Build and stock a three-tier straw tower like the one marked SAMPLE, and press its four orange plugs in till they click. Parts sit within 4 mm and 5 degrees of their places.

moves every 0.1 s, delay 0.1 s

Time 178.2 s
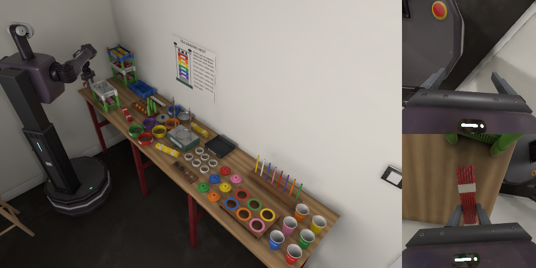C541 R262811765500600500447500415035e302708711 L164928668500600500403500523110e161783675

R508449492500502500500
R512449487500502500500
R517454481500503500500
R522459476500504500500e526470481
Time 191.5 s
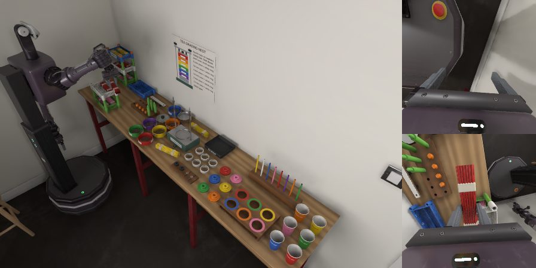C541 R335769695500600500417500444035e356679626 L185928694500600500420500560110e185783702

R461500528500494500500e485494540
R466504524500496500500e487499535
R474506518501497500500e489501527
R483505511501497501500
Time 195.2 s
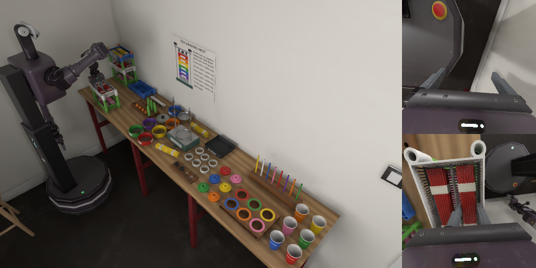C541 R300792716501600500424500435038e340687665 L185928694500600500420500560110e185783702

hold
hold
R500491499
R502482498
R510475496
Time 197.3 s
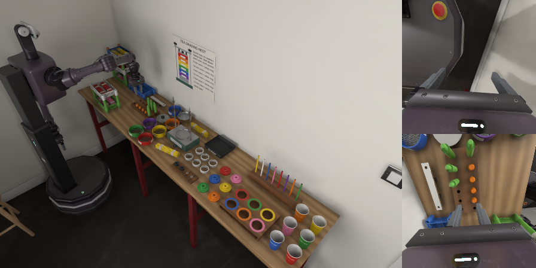C541 R383791702500600500426500433034e359694635 L185928694500600500420500560110e185783702

R532507493e500513509
R521504495
R512502497
R505500499
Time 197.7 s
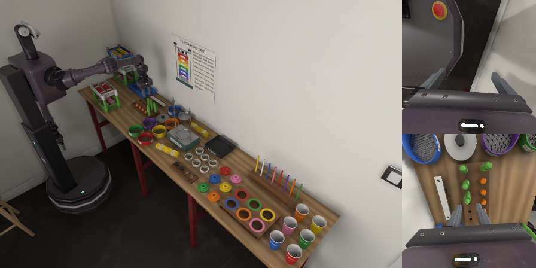C541 R396794699500600500426500432034e359699638 L185928694500600500420500560110e185783702

hold
hold
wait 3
R498499500
R497499500
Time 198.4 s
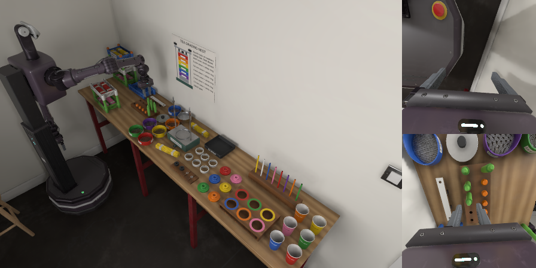C541 R397794699500600500426500432034e359699639 L185928694500600500420500560110e184783702

hold
hold
hold
R499506499500499500500
R499513500500498500500
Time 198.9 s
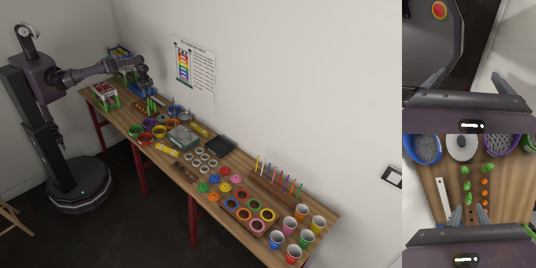C541 R396794699500600500426500432034e359699639 L185928694500600500420500560110e185783702

R499520500
R499524500e501519505
R499525499
R500522498
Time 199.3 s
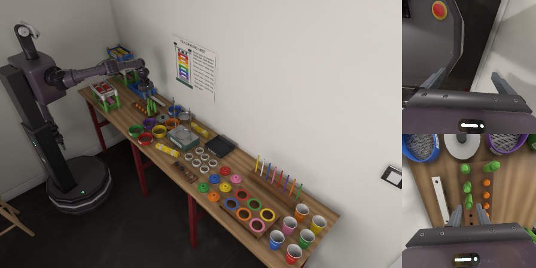C541 R396802700500600500428500431034e359705640 L185928694500600500420500560110e185783702

R499515499
R499509500
hold
R498500499
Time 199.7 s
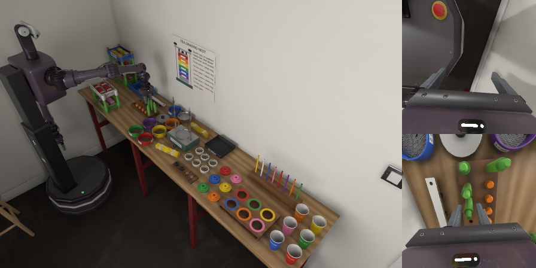C541 R396810700500600500427500431034e359709642 L185928694500600500420500560110e185783702

R499499499500500500466
R499499499
hold
hold
hold
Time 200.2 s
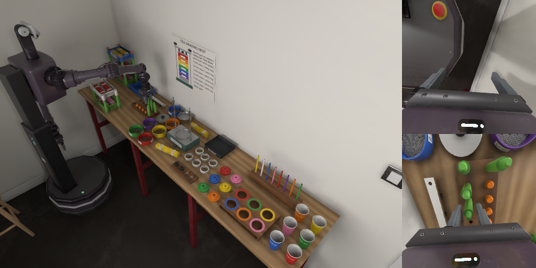C541 R396810700500600500427500431033e359710642 L185928694500600500420500560110e185783702

hold
hold
hold
R499490499
R499480499
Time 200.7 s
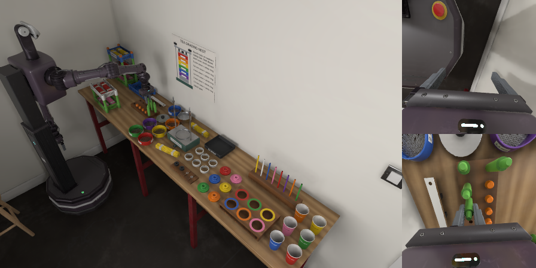C541 R396810700500600500427500431019e359710642 L185928694500600500420500560110e185783702

R497468500
R494459501
R486453503
R478452505
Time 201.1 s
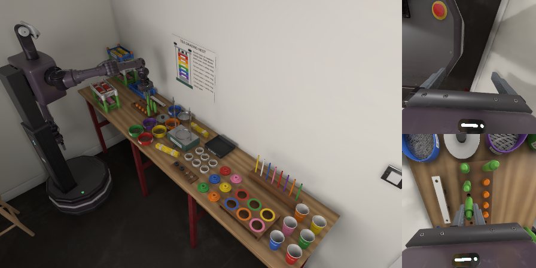C541 R395798700500600500427500431019e360703639 L185928694500600500420500560110e185783702

R469455507
R462461510500501500500e495475497
R457468512e492473501
R453473513e490474505
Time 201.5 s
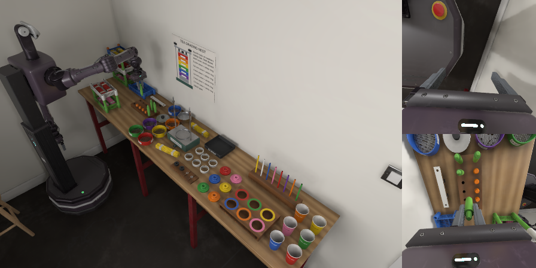C541 R383779703501600500427501432019e359693635 L185928694500600500420500560110e185783702

R451478513e490479507
R450481514500501501500e489480510
R449485514e489484512
R449487514500501500500e488485515
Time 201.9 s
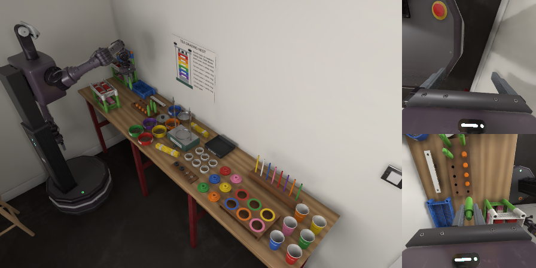C541 R362769709500600500426500432019e355682636 L185928694500600500420500560110e185783702

R448490514e486485517
R447492515e486489519
R447494515500501501500e487494521
R448496515e484492523
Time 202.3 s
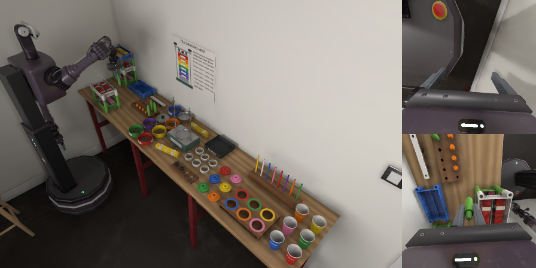C541 R339764715501600500426500433019e349676643 L185928694500600500420500560110e185783702

R448497515e480490524
R447498514501501500500e479494525
R447500514e480499527
R448501514e479502528
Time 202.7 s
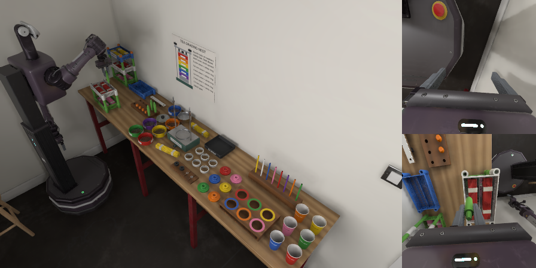C541 R316763722500600500425500434019e340673654 L185928694500600500420500560110e185783702

R448502514e476504529
R449503514500501501500e474505529
R453504513e474505526
R459504511
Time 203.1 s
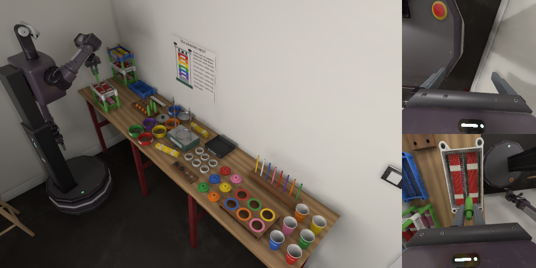C541 R293764728500600500424500435019e330674666 L185928694500600500420500560110e185783702

R469504507
R479504505501501500500
R490506502
R497506500
